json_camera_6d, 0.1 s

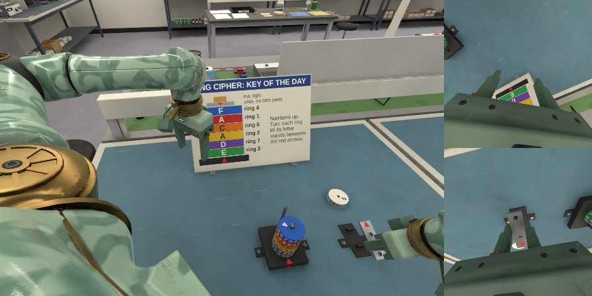R 365 225 497, -6 46 88, -98 13 -14, 27. L -76 3 560, 0 74 67, -80 -40 45, 70. Base. Head 48 42. Camera 570, 0 -74 -67
{"right": {"position": [0.365, 0.225, 0.497], "rotation": [0.178, 0.876, -0.448, -0.982, 0.130, -0.135], "gripper": 0.027}, "left": {"position": [-0.076, 0.003, 0.560], "rotation": [-0.600, 0.536, -0.594, -0.800, -0.400, 0.447], "gripper": 0.070}, "base": [0.000, 0.000, 0.000], "head": [0.829, 0.740]}

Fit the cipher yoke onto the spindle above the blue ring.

{"right": {"position": [0.365, 0.225, 0.498], "rotation": [0.177, 0.877, -0.448, -0.982, 0.130, -0.134], "gripper": 0.000}, "left": {"position": [-0.076, 0.003, 0.560], "rotation": [-0.600, 0.536, -0.594, -0.800, -0.400, 0.447], "gripper": 0.070}, "base": [0.000, 0.000, 0.003], "head": [0.828, 0.740]}
